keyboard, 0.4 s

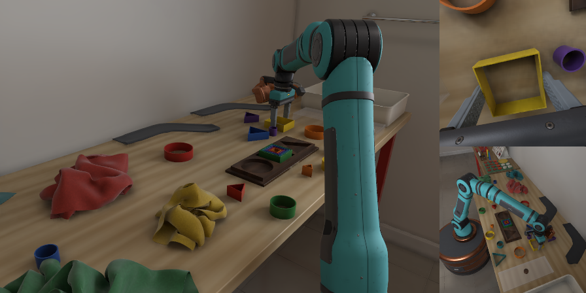R 240 433 1280, 0 100 0, -63 0 -78, 82. Camera 462, 1 39 92, 100 -3 0

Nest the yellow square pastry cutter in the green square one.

> a3 r33 s18 x3
